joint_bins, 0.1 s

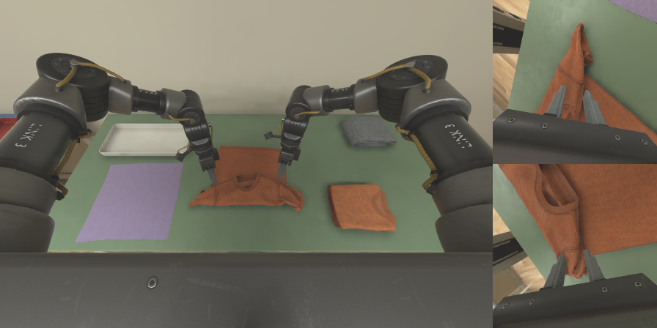R joints 88 15 -121 81 -59 27 -95, 475 -137 81, -39 14 -91, 87 -27 -41, 33. L joints 89 16 -122 88 -56 24 91, 453 131 81, -38 -15 -91, 87 29 -41, 33. Torso joints 812. Base. Head 0 57. Camera 121 0 694, 54 0 -84, 0 -100 0

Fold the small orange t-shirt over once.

123 126 127 125 130 126 128 77 125 126 124 126 133 127 130 76 129 128 128 128 128 128
